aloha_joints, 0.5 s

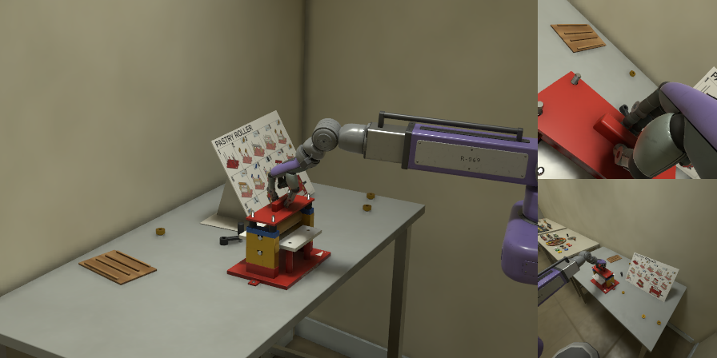R joints -5 93 74 -11 -55 15, 720 39 1039, 2 -2 -100, 99 -14 3, 11, tips 14 35 121, 23 62 122, 7 61 123, -8 29 65, -17 31 57. Torso joints 712. Base. Camera 73 1976 1800, 31 -89 -32, -94 -34 1
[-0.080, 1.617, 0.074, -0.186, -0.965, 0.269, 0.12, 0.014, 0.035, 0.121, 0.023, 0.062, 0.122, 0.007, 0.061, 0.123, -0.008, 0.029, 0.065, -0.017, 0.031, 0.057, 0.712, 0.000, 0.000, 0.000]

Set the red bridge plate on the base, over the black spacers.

[-0.080, 1.615, 0.074, -0.186, -0.964, 0.270, 0.16, 0.014, 0.032, 0.121, 0.023, 0.063, 0.123, 0.007, 0.063, 0.123, -0.008, 0.030, 0.065, -0.016, 0.031, 0.057, 0.712, 0.000, 0.000, 0.000]
